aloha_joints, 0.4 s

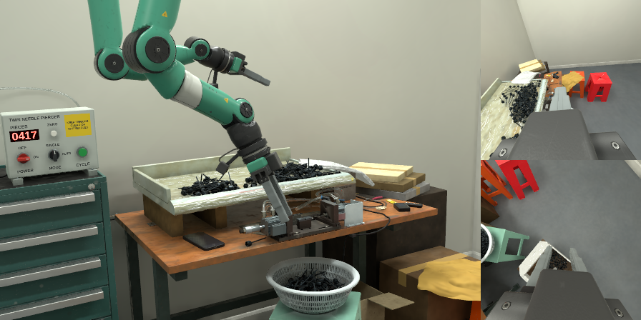R joints 8 -26 88 -25 -46 60, 147 -293 258, 25 -34 -91, -80 -60 0, 36. L joints -18 -6 112 -10 -42 11, 442 88 530, 89 -16 -42, -18 -98 0, 0. Torso joints 629. Base. Camera -623 -1096 587, 62 76 -18, 77 -63 -4
[-0.312, -0.103, 1.955, -0.181, -0.730, 0.191, 0.00, 0.133, -0.460, 1.538, -0.428, -0.811, 1.049, 0.45, 0.629, 0.000, 0.000, 0.000]

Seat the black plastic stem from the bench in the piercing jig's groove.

[-0.312, -0.102, 1.954, -0.183, -0.730, 0.192, 0.00, 0.132, -0.460, 1.538, -0.428, -0.811, 1.050, 0.45, 0.629, 0.012, -0.006, 0.198]
